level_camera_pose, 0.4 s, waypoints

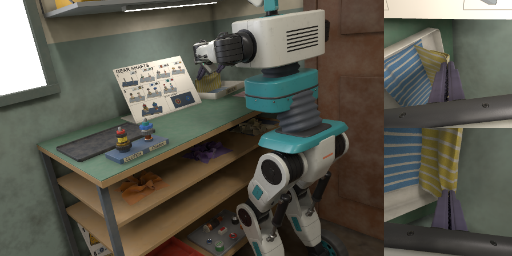R 131 307 2018, -48 66 58, -51 -74 43, 2. L 3 308 1866, -34 63 70, -51 -75 43, 3. Base. Camera 429, -4 31 95, 99 14 0
R533577755452566558449426543002 L501577717466563570449425543003 B500500500

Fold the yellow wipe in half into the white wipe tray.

R536582751457573554444432547000 L506582713470570565444432547006
